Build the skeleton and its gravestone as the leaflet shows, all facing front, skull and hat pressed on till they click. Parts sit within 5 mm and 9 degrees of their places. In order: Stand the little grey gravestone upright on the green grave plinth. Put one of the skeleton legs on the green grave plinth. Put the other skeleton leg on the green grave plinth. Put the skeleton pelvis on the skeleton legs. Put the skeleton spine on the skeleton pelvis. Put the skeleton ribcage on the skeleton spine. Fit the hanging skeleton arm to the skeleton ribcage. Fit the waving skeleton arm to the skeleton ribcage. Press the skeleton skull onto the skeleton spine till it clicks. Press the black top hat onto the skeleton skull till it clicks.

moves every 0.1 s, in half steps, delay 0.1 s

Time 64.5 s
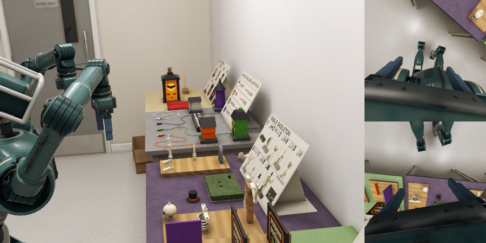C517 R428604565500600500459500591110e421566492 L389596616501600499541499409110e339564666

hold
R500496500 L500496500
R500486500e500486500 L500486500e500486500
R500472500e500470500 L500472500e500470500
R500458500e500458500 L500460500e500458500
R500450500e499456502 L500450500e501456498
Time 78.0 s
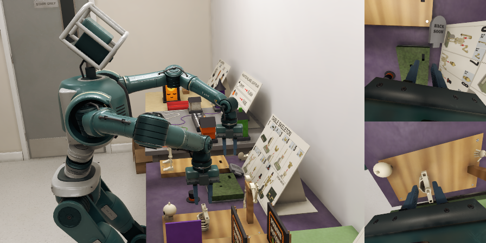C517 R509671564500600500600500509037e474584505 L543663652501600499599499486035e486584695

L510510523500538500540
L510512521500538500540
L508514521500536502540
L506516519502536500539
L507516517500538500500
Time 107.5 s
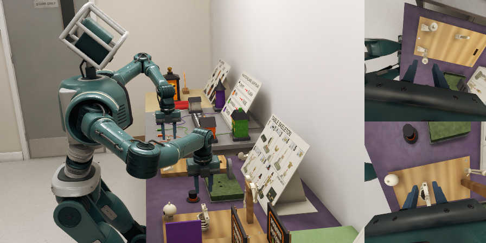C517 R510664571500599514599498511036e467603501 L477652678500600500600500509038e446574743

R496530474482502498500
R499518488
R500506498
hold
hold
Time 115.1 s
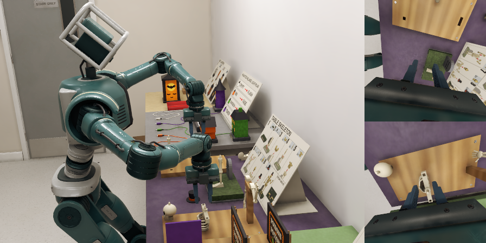C517 R509670564501600501600499509036e468604501 L507644656501600499600500509037e471571721

L432500587e419504579
L434502587e413508573
L436502587
L438504589
L438506589
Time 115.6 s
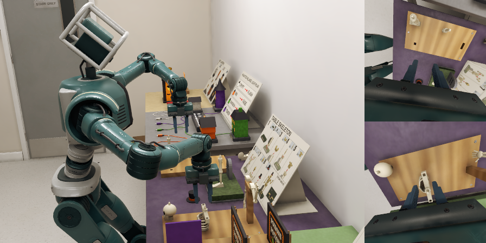C517 R509670564501600501600499509036e468604501 L489644679501600499600499509037e449574741

L443514583500500500500
L452524574
L467532553
L481536531
L493526511
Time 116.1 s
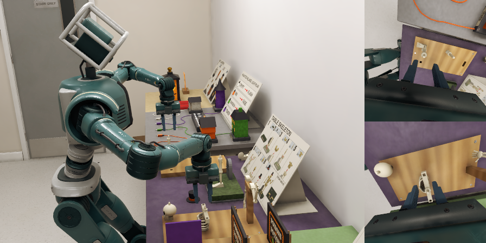C517 R509670564501600501600499509036e468604501 L476648699501600498600499510037e423585752

L498512504
hold
hold
hold
L500524498
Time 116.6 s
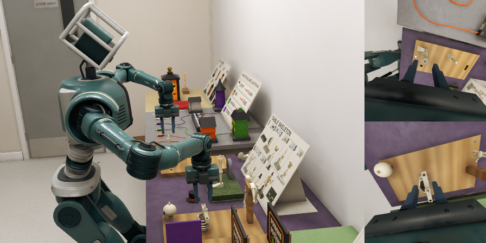C517 R509670564501600501600499509036e468604501 L475652701501600499600499509037e421586753

L500550498
L498558500
L498552500
L500536500
L500522500
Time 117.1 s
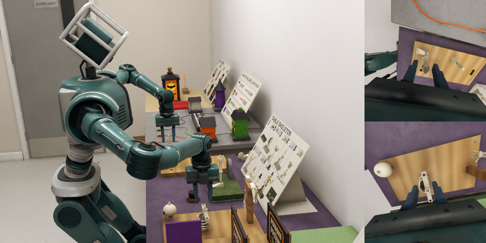C517 R509670564501600501600499509036e468604501 L475664700500600499600500510037e424588752

L500510500
hold
hold
L500500500500500500462
hold
hold
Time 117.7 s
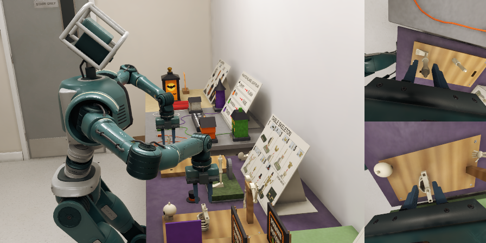C517 R509670564501600501600499509036e468604501 L475666700501600499600499510031e425589752

hold
hold
hold
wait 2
L500478500
L502454498
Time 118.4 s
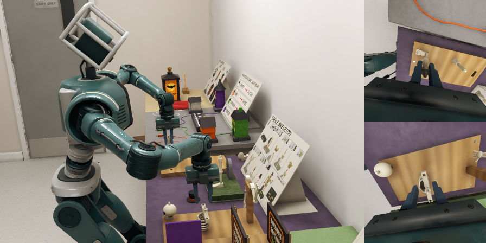C517 R509670564501600501600499509036e468604501 L475665700501600499600500510016e425589752

L509444489
L520448476
L540456451
L556466431
L565478419
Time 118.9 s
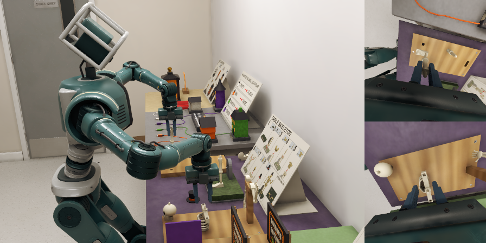C517 R509670564501600501600499509036e468604501 L481652693501600499600499510016e430585751

L567486415500500500500e611462441
L570490414
L572490414
L572492414
L572492414
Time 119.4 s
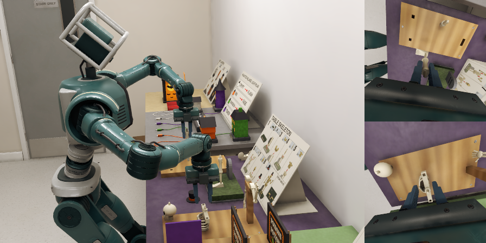C517 R509670564501600501600499509036e468604501 L499649670500600499600500509016e459576735

L572494414
L571496416
L573500418
L573504418e550506408
L567514425
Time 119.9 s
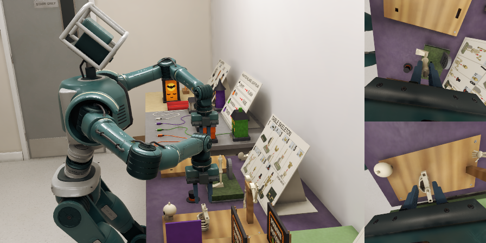C517 R509670564501600501600499509036e468604501 L518648648499600499600501510016e478577713

L558524437
L540532459
L522534482
L508524497
L502512500
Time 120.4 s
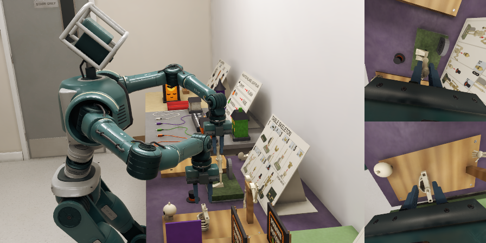C517 R509670564501600501600499509036e468604501 L529654635500600499600500510016e485582695

hold
hold
hold
L500508502500502502500
L502516500
L500522500
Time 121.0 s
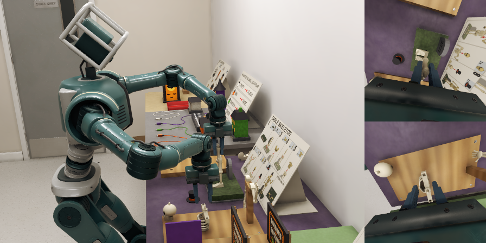C517 R509670564501600501600499509036e468604501 L529656635500600499600501509016e486583695

L500522500
L500524500
L500524500
L500520500
L500512500
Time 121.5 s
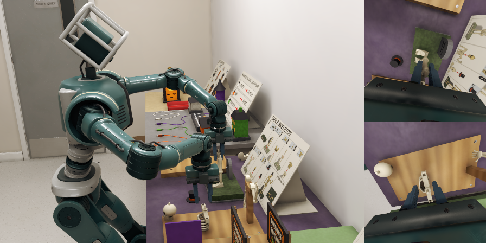C517 R509670564501600501600499509036e468604501 L529662635499600499600501509016e486587694

L500506500
hold
hold
L500502500500500500518
hold
hold
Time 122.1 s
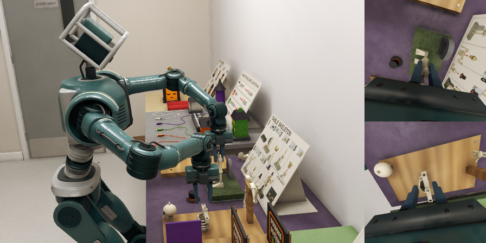C517 R509670564501600501600499509036e468604501 L529663635499600499600501509017e486587694

hold
hold
hold
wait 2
L500472500
L502442502
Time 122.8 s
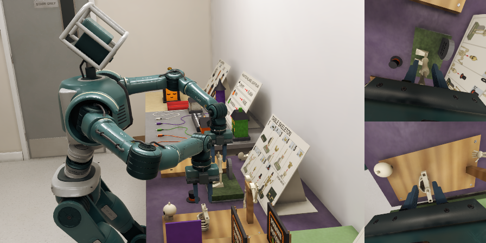C517 R509670564501600501600499509036e468604501 L529663635499600499600501509034e486588694

L505430512500504500500
L508438525502510500515
L518462552506520501500
L526488574510530501500
L527512583512534499500
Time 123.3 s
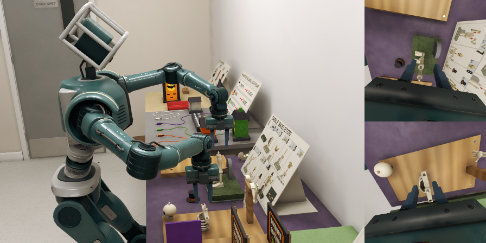C517 R509670564501600501600499509036e468604501 L531649643499600501600501498049e484581698

L526524576510534499500
L524530568510536497500
L525532564510536497500e494508518
L523530562510536497500e494508518
L523530558510536495500e494510518
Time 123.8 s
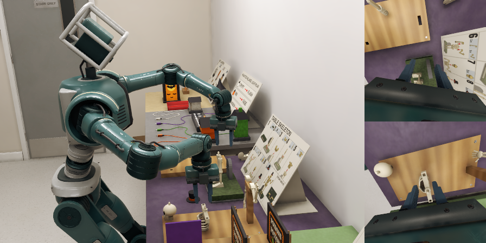C517 R509670564501600501600499509036e468604501 L538656662504599511594500466049e482583705

L523530556510534495500e492512519
R500500500 L523530554510534495500e492510517
L525526556509536493500
L525526556509536493500
L527526555507536493500
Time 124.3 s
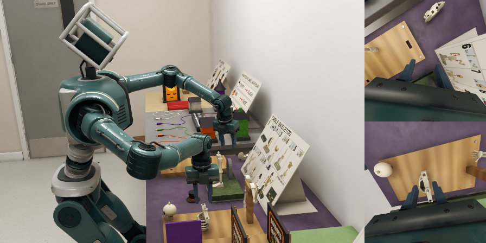C517 R509670564501600501600499509036e468604501 L545663677514598517578500438049e480586710

L527528555507536493500
L529526557507534493500
L531526559507534491500
L533528563507536491500
L536528567505536490500
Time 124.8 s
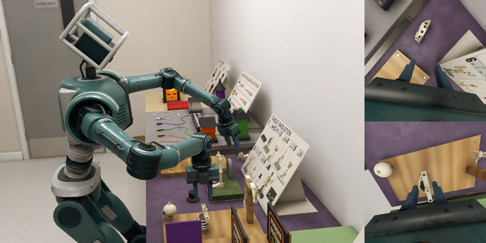C517 R509670564501600501600499509036e468604501 L552671692526595517554500416049e477590716

L538528572503534490500
L538528570503530490500
L531528555503522492500
L523526536500514496500
L515516517500506498500
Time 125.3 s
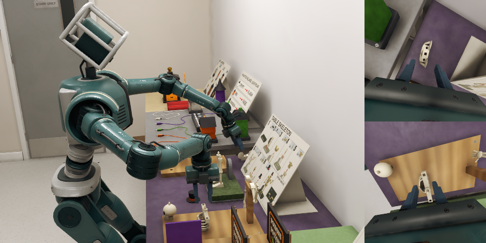C517 R509670564501600501600499509036e468604501 L561678709537592511531499405049e474597720

L508506505
L502502498
hold
hold
hold
L510522503
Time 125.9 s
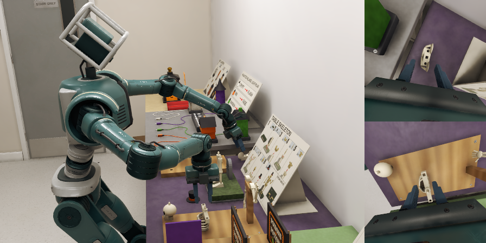C517 R509670564501600501600499509036e468604501 L563680711538592511530499404049e475600719

L520546506
L524558506
L522550506
L514534503
L508520503
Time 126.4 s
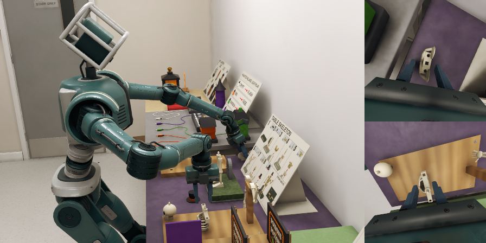C517 R509670564501600501600499509036e468604501 L567690712537592511530499405049e478609711

L506508503
L502504500
hold
L500500500500500500460
L500498500500500500460
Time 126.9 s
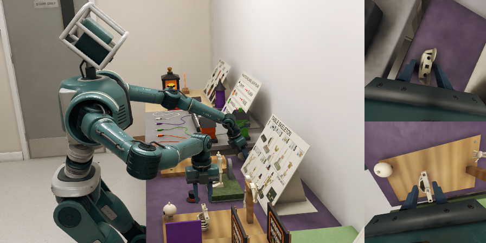C517 R509670564501600501600499509036e468604501 L568693712538592511530499405049e479612707

L500500500500500500460
L500500500500500500461
hold
hold
hold
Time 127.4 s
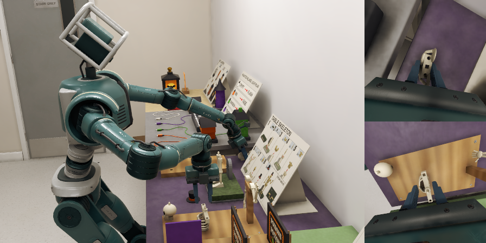C517 R509670564501600501600499509036e468604501 L568693712538592511530499405026e479612707

hold
L495476490500496500500
L488452475500490500500
L480438452500480500500
L470444433500472502500
L466446423502466502500
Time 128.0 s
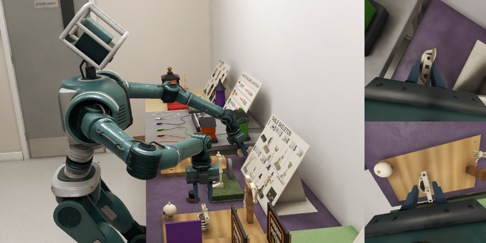C517 R509670564501600501600499509036e468604501 L566685707537592513537499407026e478604712

L465450421502464502500e514448481
L464452423500464500500e516452475
L466454425500462500500
L468456431500462502500
L468458431500462502500
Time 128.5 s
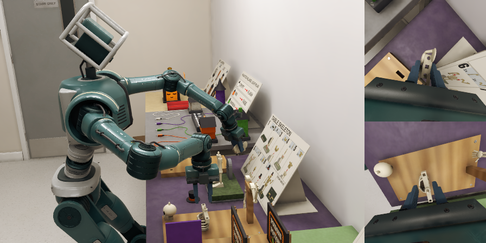C517 R509670564501600501600499509036e468604501 L557672687530592525564499423026e481590708

L468458433500462500500
L467458435500462500500
L469456437500462500500
L467456435500462502500
L467454435500462502500
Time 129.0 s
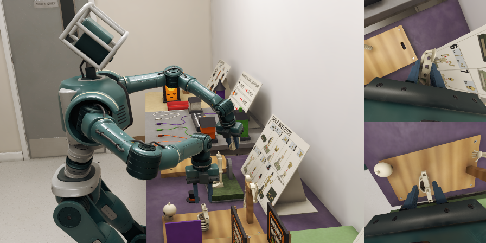C517 R509670564501600501600499509036e468604501 L548660669520592533586500450026e485584698

L465454435500462500500
L464454431500462500500
L462452427500462500500
L459454420500464500500
L457460416500466502500
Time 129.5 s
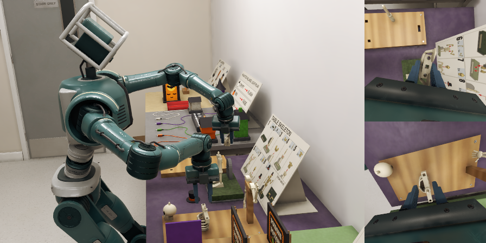C517 R509670564501600501600499509036e468604501 L539648651506593537598500483026e487579685

L457478418500470502500
L462498427500476500500
L474518450500484500500
L486526473500492500500
L495522492
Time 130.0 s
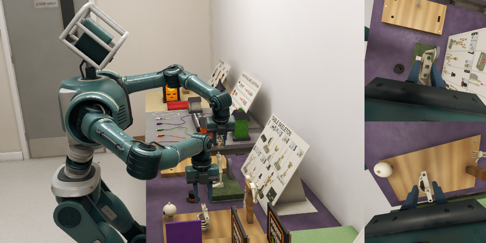C517 R509670564501600501600499509036e468604501 L529644632496592538600501507026e487580670

L500512498
hold
hold
hold
L500508502
L500516502500498500500
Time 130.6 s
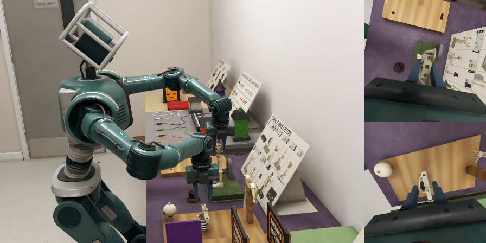C517 R509670564501600501600499509036e468604501 L528647630496592538600501508026e488581669

L500520502
L500520502
L500522500
L500522500
L500516500
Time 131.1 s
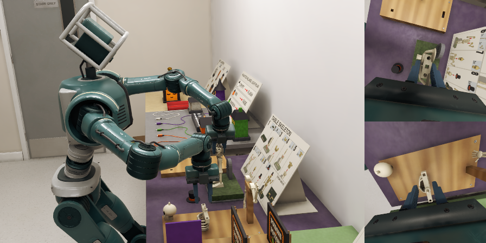C517 R509670564501600501600499509036e468604501 L528652631495592538600501509026e488584669

L500510500
hold
L500504500
hold
hold
L500504500500500500519
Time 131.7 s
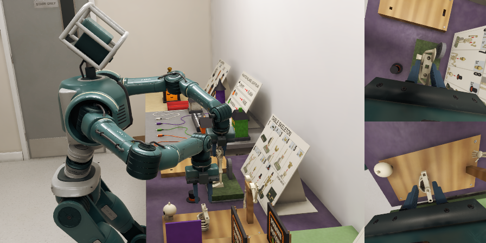C517 R509670564501600501600499509036e468604501 L528654631495592538600501509026e488585669

hold
hold
hold
hold
hold
L501472488
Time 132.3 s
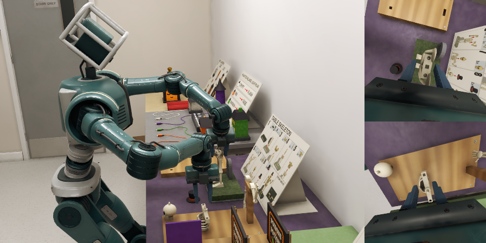C517 R509670564501600501600499509036e468604501 L528655631495592538600501509045e488586669

L502442478
L500428482498500500500
L494434503496500500485
L484454543494500499500
L473476578490500499500e495462606
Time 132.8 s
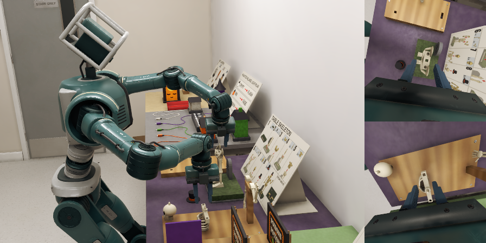C517 R509670564501600501600499509036e468604501 L528642628496593536600501509040e487579669

L466500595488500501500
L465518601486500501500
L467532602484500499500
L469536602484500499500
L467538602484500499500
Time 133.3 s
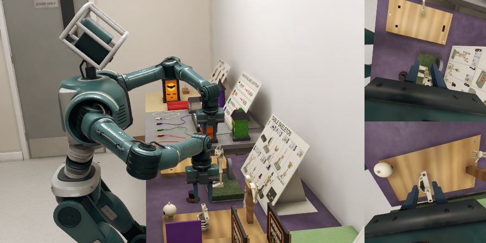C517 R509670564501600501600499509036e468604501 L520642652498597526600500508030e483574700

L469536600482500498500
L469536600482500498500
L469534602484500499500e426520594
L469534602486500501500e418520587
L471534600486500499500e417522575
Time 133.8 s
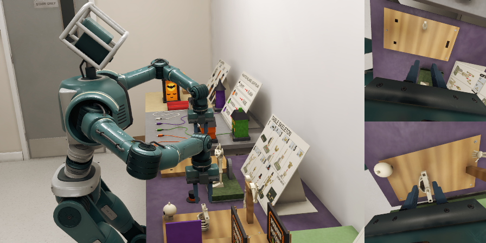C517 R509670564501600501600499509036e468604501 L512652679500599511600500508030e466580729

L474540594486500499500
L477544584490500499500
L483546561494500499500
L491542533496500500500
L497528514
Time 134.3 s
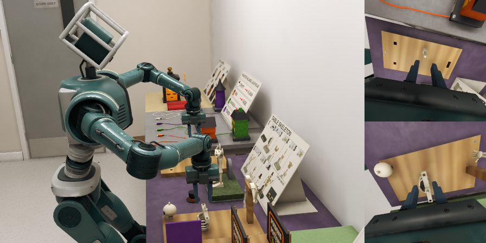C517 R509670564501600501600499509036e468604501 L506662701501600500600499508030e447586744

L500514504
hold
hold
hold
L500520498
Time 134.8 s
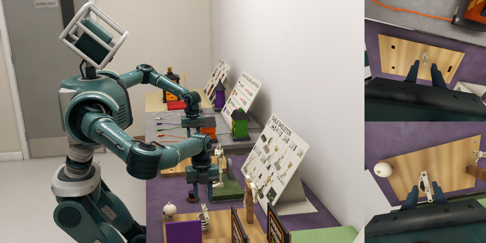C517 R509670564501600501600499509036e468604501 L505666703501600499600499508030e447588745

L498540498
L498546500500498500500
L500540500
L500528500
L500518500
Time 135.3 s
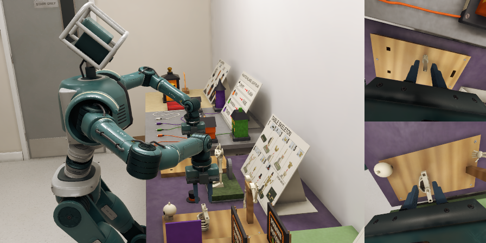C517 R509670564501600501600499509036e468604501 L505676703501600499600499509030e448591744

hold
hold
hold
L500500500500500500470
hold
L500500500
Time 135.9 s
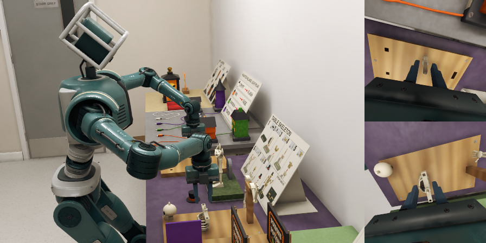C517 R509670564501600501600499509036e468604501 L505677703501600499600499509028e449592744

hold
hold
hold
hold
hold
L500476500
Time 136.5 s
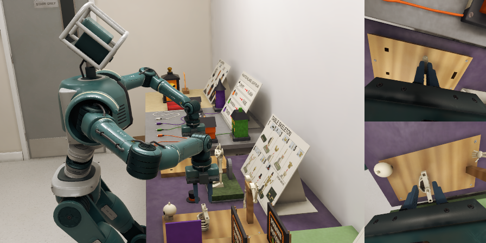C517 R509670564501600501600499509036e468604501 L505677703501600499600499509007e449592744

L500454496
Re500502500 L505440486e500474500
L511438471e513470491
L517434445
L520434425
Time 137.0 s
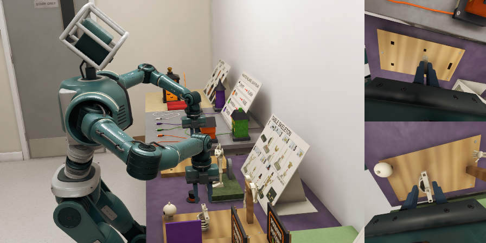C517 R509670564501600501600499509036e468604501 L506664698501600499600499509007e449587744

L525436414
L528438410
L528440408
L528440408500498500500
L528440408e554464436
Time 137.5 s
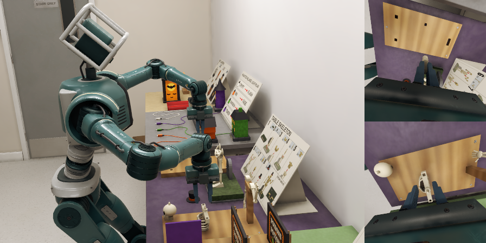C517 R509670564501600501600499509036e468604501 L513647675501600499600499509007e462580733

L530440408
L530442408498500500500
L530446408
L534448407
L536454405500498500500
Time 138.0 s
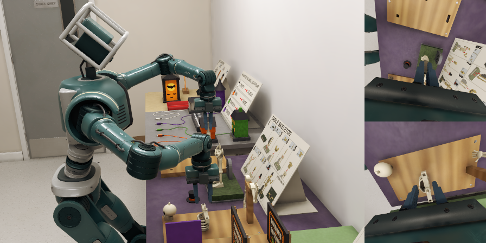C517 R509670564501600501600499509036e468604501 L521632651500600499600500509007e476573714

L536472409
L533492421
L525514446
L515526471
L507522491
